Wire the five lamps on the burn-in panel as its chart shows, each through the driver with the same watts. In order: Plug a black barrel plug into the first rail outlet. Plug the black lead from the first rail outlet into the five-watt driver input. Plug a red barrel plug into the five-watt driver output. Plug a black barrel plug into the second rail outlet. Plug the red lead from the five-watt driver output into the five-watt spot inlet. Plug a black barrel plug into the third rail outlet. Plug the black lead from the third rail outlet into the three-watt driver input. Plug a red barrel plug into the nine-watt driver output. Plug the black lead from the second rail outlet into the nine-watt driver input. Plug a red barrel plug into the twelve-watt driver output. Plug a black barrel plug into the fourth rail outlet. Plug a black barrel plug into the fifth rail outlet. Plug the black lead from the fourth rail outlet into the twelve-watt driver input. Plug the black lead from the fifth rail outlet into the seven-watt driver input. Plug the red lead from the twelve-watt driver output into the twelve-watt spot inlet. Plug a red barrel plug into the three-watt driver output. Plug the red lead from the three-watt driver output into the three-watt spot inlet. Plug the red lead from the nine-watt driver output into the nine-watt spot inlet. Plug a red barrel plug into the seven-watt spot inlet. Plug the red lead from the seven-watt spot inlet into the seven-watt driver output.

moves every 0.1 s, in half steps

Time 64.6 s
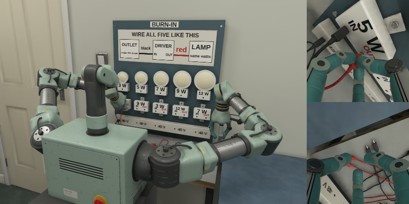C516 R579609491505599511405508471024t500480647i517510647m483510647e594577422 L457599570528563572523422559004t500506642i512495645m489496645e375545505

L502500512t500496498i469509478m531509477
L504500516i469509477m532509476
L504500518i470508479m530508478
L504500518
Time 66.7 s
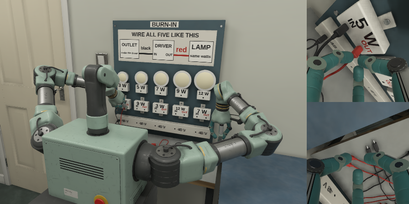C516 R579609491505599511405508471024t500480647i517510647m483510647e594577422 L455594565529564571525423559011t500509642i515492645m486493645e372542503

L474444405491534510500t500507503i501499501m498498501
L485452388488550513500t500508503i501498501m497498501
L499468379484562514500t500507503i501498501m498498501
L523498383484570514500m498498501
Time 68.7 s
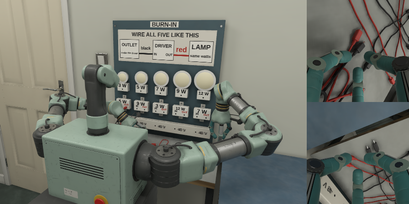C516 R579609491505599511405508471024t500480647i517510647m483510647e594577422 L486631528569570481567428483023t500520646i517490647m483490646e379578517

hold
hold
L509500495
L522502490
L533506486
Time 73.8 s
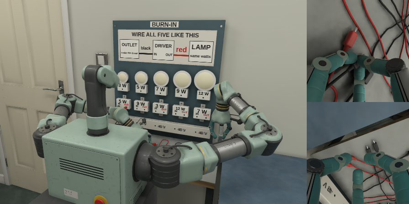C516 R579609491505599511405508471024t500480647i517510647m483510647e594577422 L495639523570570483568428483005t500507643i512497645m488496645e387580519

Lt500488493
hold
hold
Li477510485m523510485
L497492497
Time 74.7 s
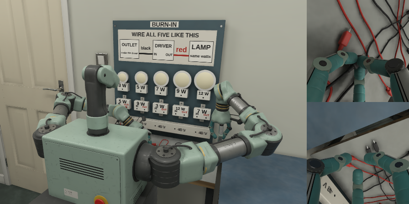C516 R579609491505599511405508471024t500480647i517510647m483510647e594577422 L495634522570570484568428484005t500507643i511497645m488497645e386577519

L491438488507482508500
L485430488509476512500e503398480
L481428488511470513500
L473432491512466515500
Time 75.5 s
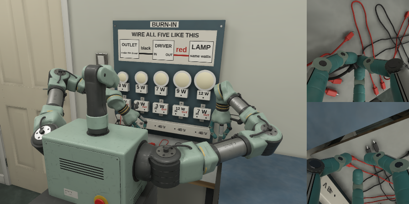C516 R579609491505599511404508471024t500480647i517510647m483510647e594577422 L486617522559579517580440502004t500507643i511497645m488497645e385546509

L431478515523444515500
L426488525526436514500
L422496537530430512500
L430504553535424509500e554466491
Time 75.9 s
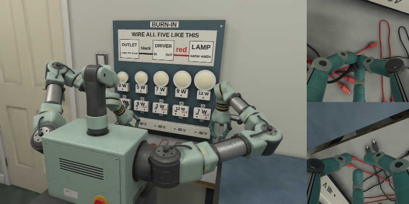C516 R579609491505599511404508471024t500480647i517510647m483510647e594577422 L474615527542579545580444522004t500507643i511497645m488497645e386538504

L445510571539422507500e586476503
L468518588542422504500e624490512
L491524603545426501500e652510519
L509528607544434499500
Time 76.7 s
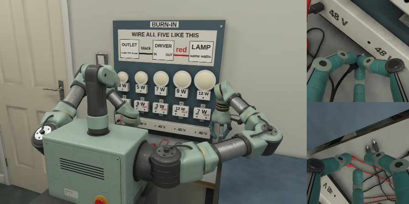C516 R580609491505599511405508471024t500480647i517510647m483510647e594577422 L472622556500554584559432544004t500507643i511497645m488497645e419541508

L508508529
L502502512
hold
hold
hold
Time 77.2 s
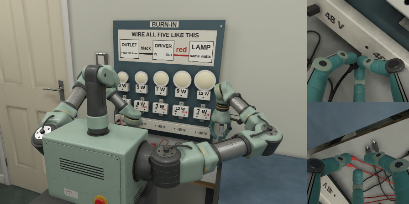C516 R579609491505599511405508471024t500480647i517510647m483510647e594577422 L472622559498553585558432544004t500507643i511497645m488497645e422543509

L501498508500494500500
L502498516501488497500
L506498521501488497500
L505498519
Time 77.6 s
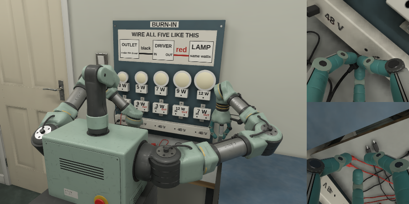C516 R579609491505599511404508471024t500480647i517510647m483510647e594577422 L473622561495552585556431546004t500507643i511497645m488497645e423544509

L504496518
L502496516
hold
L500498506i477512484
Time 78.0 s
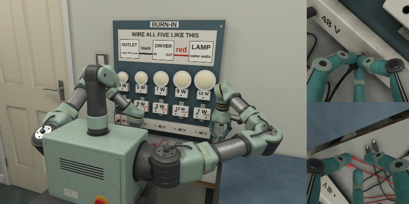C516 R579609491505599511404508471024t500480647i517510647m483510647e594577422 L474622563494552585555431547004t500506642i511497645m488497645e424545509

hold
hold
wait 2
L498500507t500487493i475512482m527511481
L500498511t500487492i474513481m528511480
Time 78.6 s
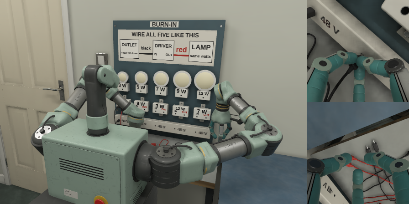C516 R579609491505599511405508471024t500480647i517510647m483510647e594577422 L474622563494552585555431546003t500506642i511497645m488496645e424545509

L502500516m528512480
L502500518
L501500521
L501502521
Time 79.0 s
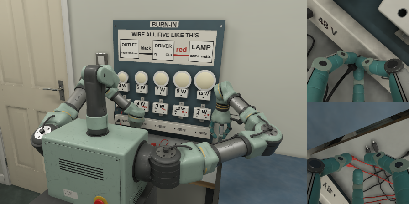C516 R579609491505599511404508471024t500480647i517510647m483510647e594577422 L475622564494553585555431547003t500504641i511497645m489495645e424546510

L501502519
Lt500490494i473512480m528514479
Lt500489493i473512481m526514480
hold
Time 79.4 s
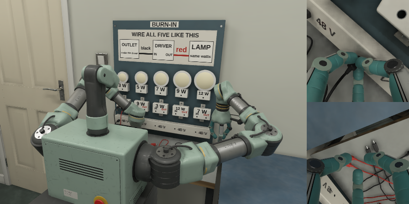C516 R579609491505599511404508471024t500480647i517510647m483510647e594577422 L475622565494552585555431547003t500504641i511497645m489495645e424546510

hold
L498500505t500494497i485506492m514508492
L497498499t500501500i499500500m501500500
L497498497t500502500i501499500m499499500
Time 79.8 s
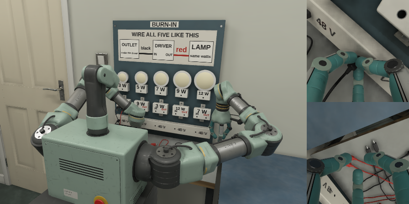C516 R579609491505599511404508471024t500480647i517510647m483510647e594577422 L475622565494552585555431547005t500505641i512497646m487494646e424546510

L497496492t500503500i502499500m498499500
L497490480t500504500i503498499m498499499
L497480463497500499500m498499500
L498468443495504498500
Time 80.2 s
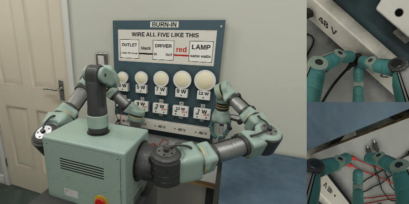C516 R579609491505599511405508471024t500480647i517510647m483510647e594577422 L475621562494553585555431547011t500509641i515495645m485493645e424544509

L497460427490512497500t500503502i501498501m499499501e475454479
L496448408481530494500t500507504i501497502m498498501
L496442391471546491500t500508504i501496502
L497442382462562488500t500507503i501497501
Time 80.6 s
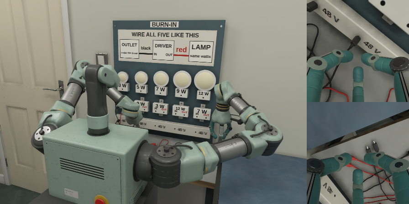C516 R580609491505599511404508471024t500480647i517510647m483510647e594577422 L475613548509561578561434545019t500516645i516492646m484491646e416536506

L502450382458570485500m499499500
L513468389460576483500t500503501
L528492401461578480500e373548512
L542530429464580477500e400582530
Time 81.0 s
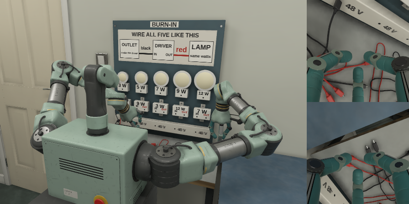C516 R579609491505599511404508471024t500480647i517510647m483510647e594577422 L479610530541574553571437532023t500519646i517491647m483491646e392537505

L549564459466578476500e430606542
L548590491471572474500e454618549
L543598512476562475500
L534592524483548476500
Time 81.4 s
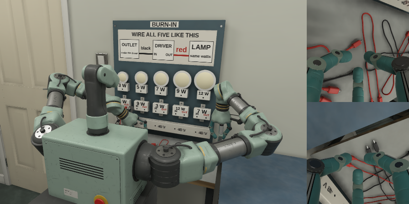C516 R579609491505599511404508471024t500480647i517510647m483510647e594577422 L486621526563574524572433517023t500520646i517491647m483491646e383552512

L526576525488534483500
L517550517
L507526508498508494500
hold
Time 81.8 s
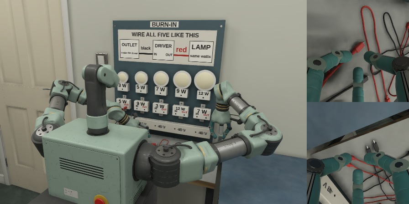C516 R579609491505599511405508471024t500480647i517510647m483510647e594577422 L490631529571570510569429510023t500520646i517491647m483491646e384561515

hold
hold
hold
L520508501500502500500
L540516505
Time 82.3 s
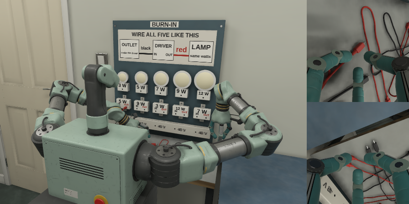C516 R579609491505599511404508471024t500480647i517510647m483510647e594577422 L490631529571570510569428510023t500520646i517491647m483491646e384562515

L553524504499504498500
L551526505
L537528502
L523524500
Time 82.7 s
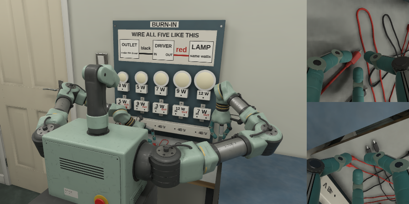C516 R580609491505599511404508471024t500480647i517510647m483510647e594577422 L499636531571569508569428509023t500520646i517491647m483491646e392565518

L510518498
L504508499t500496500i496502500m503501500
L499504498i495502500m504502500
L499504498t500496500i495502500
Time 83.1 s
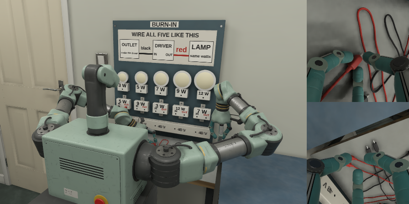C516 R579609491505599511405508471024t500480647i517510647m483510647e594577422 L500638531572569508569428509018t500517646i515492647m485491646e394568519

Lt500496500i496502500m504502500e511498500
Lt500499500i497501499m502500500
L497502499t500494496i490505494m509504495
Lt500488493i482509488m518509489
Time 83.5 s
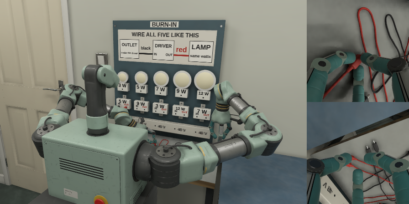C516 R579609491505599511404508471024t500480647i517510647m483510647e594577422 L500638531572569508569428509012t500514646i512494647m486494646e394567519

Lt500484491i477512484m523511485
Li477510484m523510484
L499498496t500490494m523509485
hold
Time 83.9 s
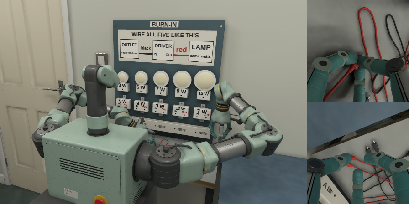C516 R579609491505599511405508471024t500480647i517510647m483510647e594577422 L500639531572569508569428509004t500507642i511498645m488497645e394567519

Lm523508485
Li477509484
hold
hold
L496500495
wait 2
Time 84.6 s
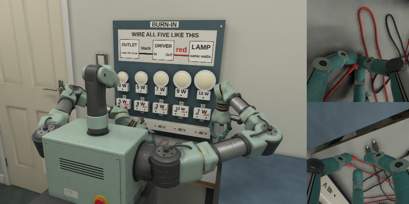C516 R579609491505599511404508471024t500480647i517510647m483510647e594577422 L500639531572569509569428509004t500507642i511497645m488497645e394567519

hold
L497488492t500491495i476508484m524507485
L496476489497500499500
L495462485497498499500
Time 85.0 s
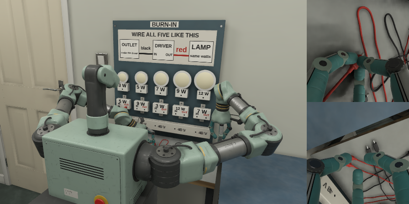C516 R579609491505599511404508471024t500480647i517510647m483510647e594577422 L500637530572569508568428509004t500507642i511497645m488496645e394567518

L493452481497496497500t500492495
L490438478496488495500
L486424473491480493500m524507485
L476400470484466487500
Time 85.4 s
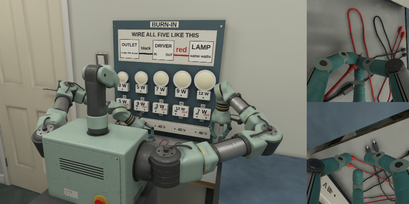C516 R579609491505599511404508471024t500480647i517510647m483510647e594577422 L499629528573568510566427514003t500505641i511498644m488497645e390563517

L468380469476454481500t500495497i475506483m525506484
L456368478469444473500e423484475
L447364488465438468500e420488472
L439370501463434462500t500495498e417496471
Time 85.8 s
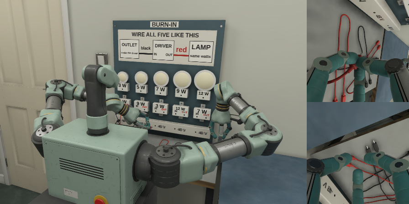C516 R579609491505599511404508471024t500480647i517510647m483510647e594577422 L492608524577560523546424546003t500505641i511498644m488496644e379560513

L434376511462434459500i474505484e421504469
L427384522460436455500t500496498i474505483e416512467
L425390534459440451500m525507484e424518466
L426392548458442449500e426520467
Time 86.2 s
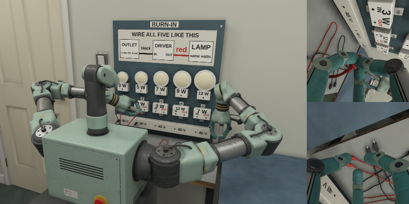C516 R579609491505599511404508471024t500480647i517510647m483510647e594577422 L481589529579548539507430571002t500504641i511498644m488496645e366561508

L430396564459444447500i473505483m526507483e441522473
L446406586462450448500e462522484
L465422602465456451500t500497498i473504483m525507484
L488446607473466461500
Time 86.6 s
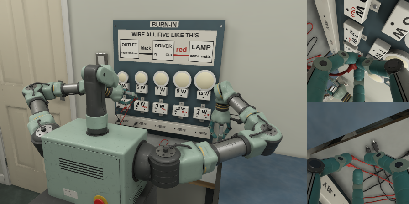C516 R579609491505599511405508471024t500480647i517510647m483510647e594577422 L473575542578535551469450581003t500505641i511498644m488496645e358564504

L506468598481476471500
L515484582489484481500t500497499
L518492566493492488500t500498499m526507483
L513496542i473503483
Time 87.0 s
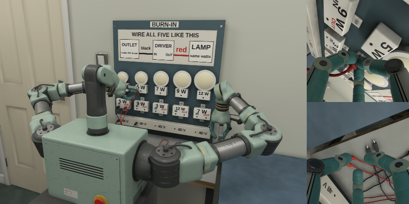C516 R579609491505599511405508471024t500480647i517510647m483510647e594577422 L475572555577531555458460581003t500505641i511498644m488496645e362567508

L508496521499498496500
L502496506m525507484
hold
hold
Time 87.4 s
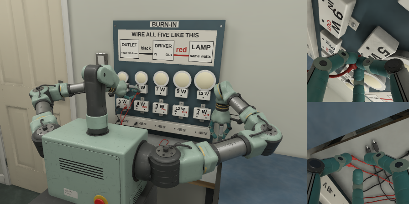C516 R579609491505599511405508471024t500480647i517510647m483510647e594577422 L476572558577530556457461581003t500505641i511498644m488495645e363568509

Lt500499500i472502483
Lm526507483
L499496498m525507484
Le504494501
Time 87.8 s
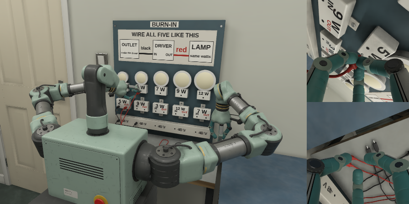C516 R579609491505599511404508471024t500480647i517510647m483510647e594577422 L476572558577530556457461581003t500505642i511498644m488495645e363568509

hold
Lm526507483
Lt500499500i472501483
L499498498m525507483
